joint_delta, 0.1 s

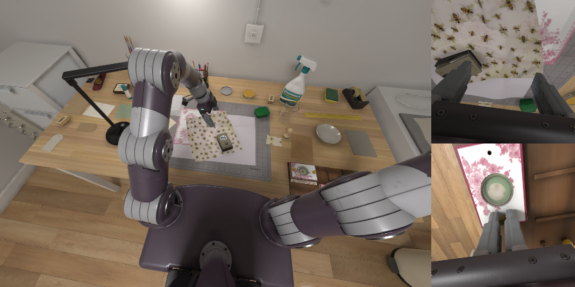R joints 66 20 29 102 0 28 26, 205 -516 34, 0 -1 -100, 100 -3 0, 12. L joints -4 37 6 94 30 45 -112, 499 80 91, 1 -35 -94, 100 -6 3, 94. Torso joints 580. Base. Camera 7 9 689, 49 6 -87, 13 -99 0

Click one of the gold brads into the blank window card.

R500497498502502507498516 L500499500500500501500500 B500500500
